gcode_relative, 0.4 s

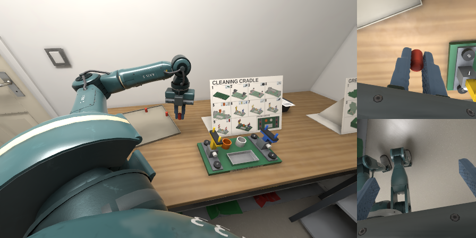R 329 -318 321, 0 0 -100, 0 -100 0, 110. L 370 389 160, -1 0 -100, 66 -75 -1, 16. Base. Head 49 37. Camera 86 66 468, 52 61 -60, 76 -65 0

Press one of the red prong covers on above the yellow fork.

T2 G91 G1 X13.3 Y-108.2 Z26.0 A-0.3 B0.0 C-34.2 S0.0
